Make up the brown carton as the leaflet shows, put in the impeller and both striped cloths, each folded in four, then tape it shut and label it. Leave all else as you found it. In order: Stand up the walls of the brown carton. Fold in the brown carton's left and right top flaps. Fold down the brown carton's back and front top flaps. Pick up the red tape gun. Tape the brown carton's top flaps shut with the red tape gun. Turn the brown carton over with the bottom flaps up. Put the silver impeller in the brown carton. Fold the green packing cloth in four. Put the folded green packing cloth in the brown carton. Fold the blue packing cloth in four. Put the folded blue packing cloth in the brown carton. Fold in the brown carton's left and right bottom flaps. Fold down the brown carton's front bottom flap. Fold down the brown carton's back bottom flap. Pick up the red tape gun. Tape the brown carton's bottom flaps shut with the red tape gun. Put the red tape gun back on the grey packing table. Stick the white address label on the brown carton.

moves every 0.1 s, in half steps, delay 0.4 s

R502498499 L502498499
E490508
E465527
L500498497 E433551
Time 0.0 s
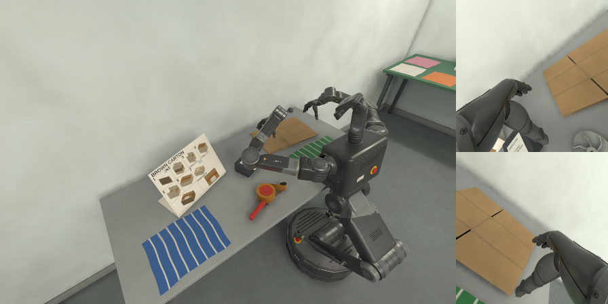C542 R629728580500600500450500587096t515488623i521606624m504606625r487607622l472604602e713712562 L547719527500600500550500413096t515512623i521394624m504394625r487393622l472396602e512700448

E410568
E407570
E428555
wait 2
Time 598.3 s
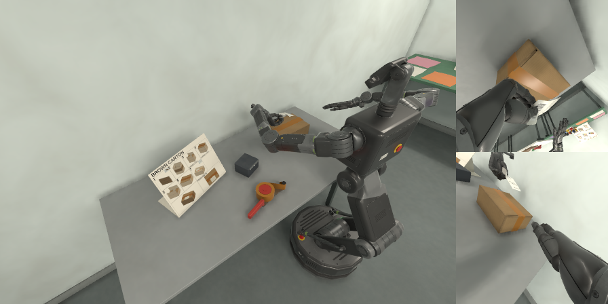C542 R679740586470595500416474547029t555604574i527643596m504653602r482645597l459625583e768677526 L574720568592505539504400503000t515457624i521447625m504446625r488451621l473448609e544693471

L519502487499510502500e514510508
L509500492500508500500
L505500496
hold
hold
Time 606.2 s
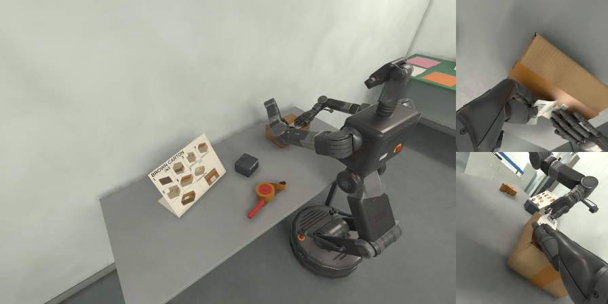C542 R625757582471594482419466452029t555604574i527643596m504654602r482645597l459625583e706709548 L586736565589544513540412524000t515457624i521447625m505447625r487452621l473448609e558693485

Ri500501500m500500501
Rm500498502
Ri500499501m500497503
hold
hold
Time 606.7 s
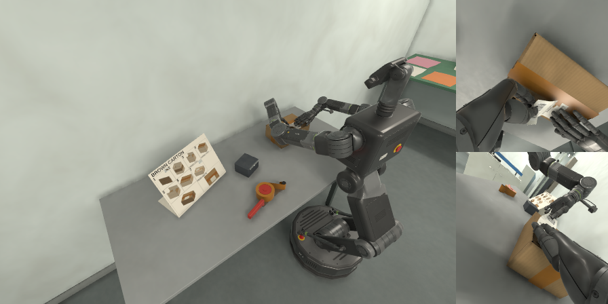C542 R625758582469593481420464452030t555604574i527644596m505654600r482645597l459625583e705710547 L586736565589544513540412524000t515457624i521447625m505447625r487452621l473448609e558693485

Ri500499501m500497504 L501496498t501492497i500506498m500502499r500500499
L501494498t500499500i500499500m500501500r500501500
Lt500501500m500499500r500499500l500499500
L499494497
Ri500499501 L499494497i500499500l500498500
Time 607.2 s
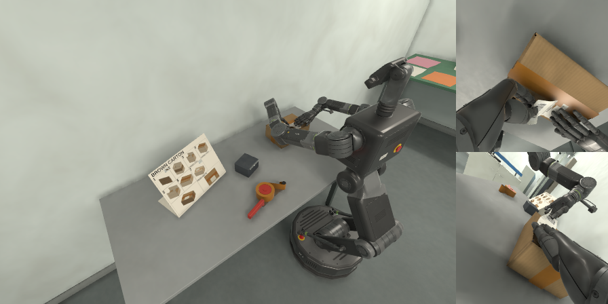C542 R625758582469593481420463452030t555604574i527644596m505654601r482645597l459625583e705710547 L586736565589544513540412524000t515457624i521447625m505446625r487451621l473448609e558693485

L499492497i500501500l500499500
L499492497t500507500i500494500m500494500r500493500l500494500
Rm500497504 L497494496t500505500i500496500m500496500
Ri500499502 L492494493t500510500i500491499m500492500r500492500l500492500
L487496490t500504500i500495499m500498500r500494500l500494500
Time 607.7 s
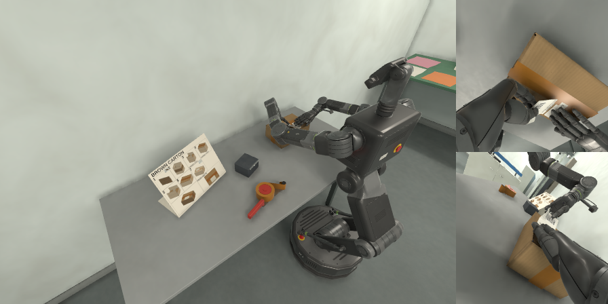C542 R625758582469593481420463452029t555604574i527643596m504654601r482645597l459625583e705710547 L586735565589544513540412524000t515459624i521445625m504445625r487450621l473447609e558693485

Rm500496504 L484496488t500505500i500492499m500495500r500492500l500493500
Rm500495505 L485496487t500503500i500496500m499497499l500495500
Rm500496504 L483496486i500500501
Rm500497503 L483496486t500502500i500503501l500498500
Rm500497503 L484498488m500502500
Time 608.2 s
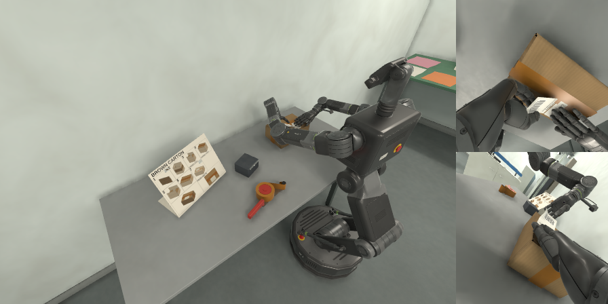C542 R625758582469593481420463452030t555604574i527644597m504654602r482645597l459625583e705710547 L585734565589544513540412524017t515468624i521435624m505436626r487440621l473437609e557692485

L487498490t500502500i500501500m500501500r500499500
L487498490
L487496490
hold
Ri499499501
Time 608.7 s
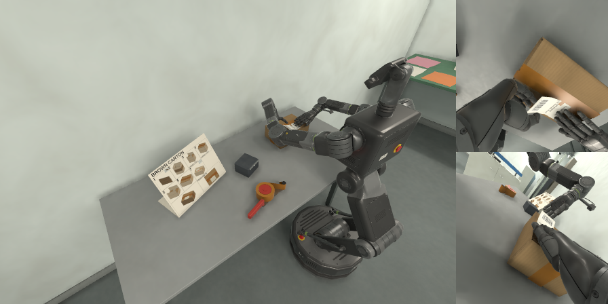C542 R624758581469593481420463452029t555604574i527643597m504653602r482645597l459625583e705710547 L581734562589544513540412524021t515471624i521435625m504434625r487435621l473433609e555693483

hold
Rm500497504
Ri500500499
hold
Rm500497503
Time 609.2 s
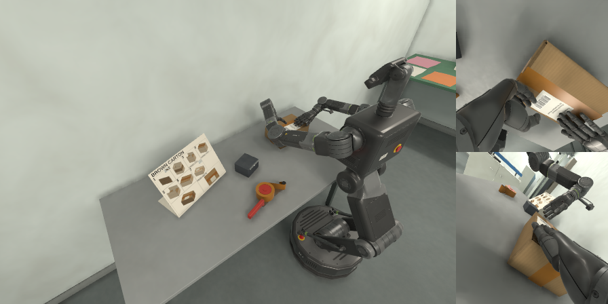C542 R625758582469593481420463452029t555604574i526643597m504653602r482645597l459625583e705710547 L579734561589544513540412524023t515472624i521435625m504434625r487434621l473433609e553693481

hold
Ri500500501
Rm500496504
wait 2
Ri500501499 L492488491t500501500i500499500m500499500r500499500l500498500
L479478484t500502500i500497500m500498500r500497500l500497500
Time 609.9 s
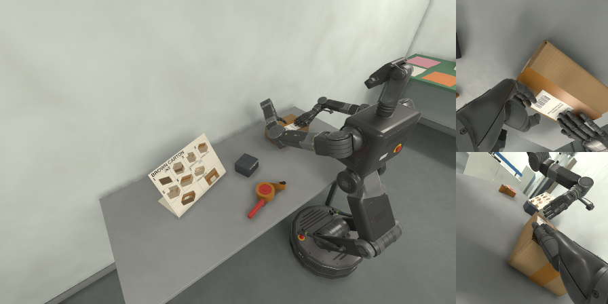C542 R625758582469593481420463452030t555604574i527644596m504654601r482645597l459625583e705710547 L579734561589544513540412524023t515472624i521435625m504434625r487434621l473433609e553693481

Ri500499500 L470472481
L468472480t500503500i500497500m500497500r500497500l500497500
L472472480
Rm499496505 L472472480t500503500i500498500m500497500r500497500l500497500
Ri500500501 L477476480t500505500i500495500m500495500r500495500l500495500
